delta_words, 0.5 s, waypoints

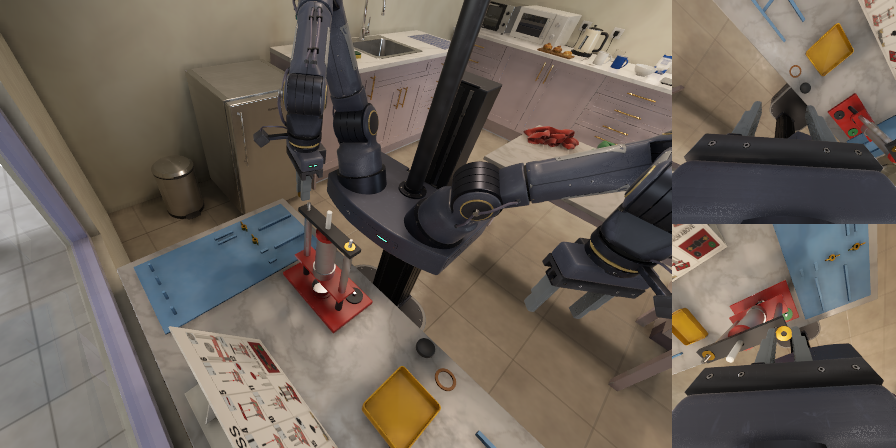R -36 445 561, 0 100 0, -39 0 92, 22. L 392 397 254, 0 100 0, -99 0 12, 63. Base. Camera 762, 7 70 72, 100 -9 0

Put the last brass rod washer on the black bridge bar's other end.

R right 14 down 8 near 8 tipaway 0 close 3 L right 0 B500500500
